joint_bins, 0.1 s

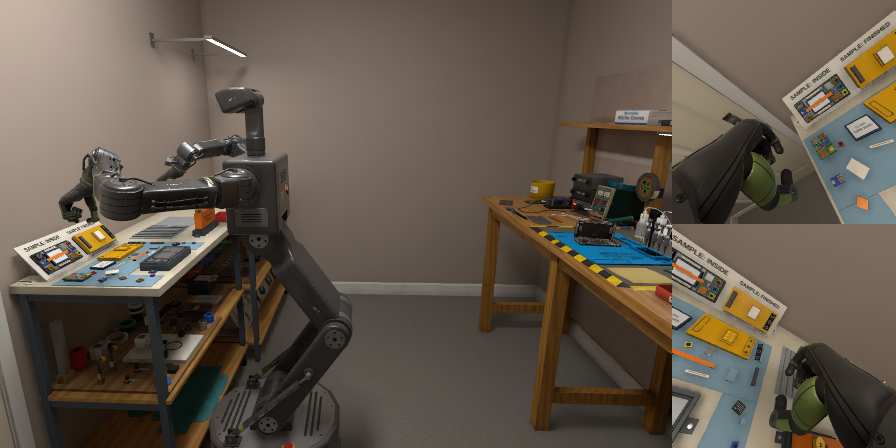R joints 114 56 -101 129 -111 85 -95, 438 -208 184, 0 0 -100, 98 -21 0, 17, tips 17 24 106, 17 69 107, 6 43 74, -10 40 66, -22 39 60. L joints 95 53 -79 110 67 -82 57, 520 215 196, 0 0 -100, -100 0 0, 14, tips 17 -26 106, 18 -66 106, 6 -44 73, -10 -40 66, -22 -39 59. Torso joints 430. Base. Camera -300 1425 518, 4 -97 -25, -100 -4 -1

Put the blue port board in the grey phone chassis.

124 125 119 131 118 126 141 51 128 128 128 128 128 128 128 128 128 128 128 128 128 128 128 122 129 125 132 121 132 133 45 128 128 128 128 128 128 128 128 128 127 128 129 128 128 128 127 128 128 128
